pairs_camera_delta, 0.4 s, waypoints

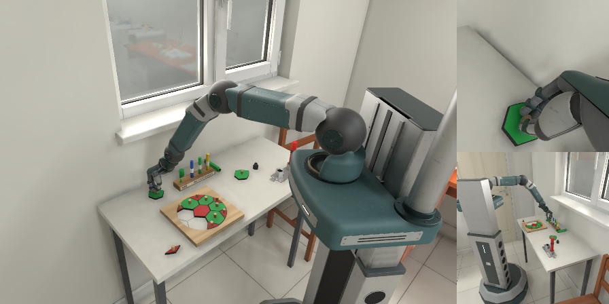R -304 158 1309, -5 90 43, -73 -32 60, 5, tips 15 36 125, 25 55 126, 7 56 126. Base. Camera 859, 4 -85 -52

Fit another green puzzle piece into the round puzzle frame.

position x=+9 y=-15 z=-19 rotation rx=+0.2 ry=-0.3 rz=-0.4 grip=-5 thumb thumb_x=+0 thumb_y=+4 thumb_z=-2 index index_x=-1 index_y=-1 index_z=-1 middle middle_x=+0 middle_y=+0 middle_z=-1 | base forward=+0 left=+0 turn_left=+0.0
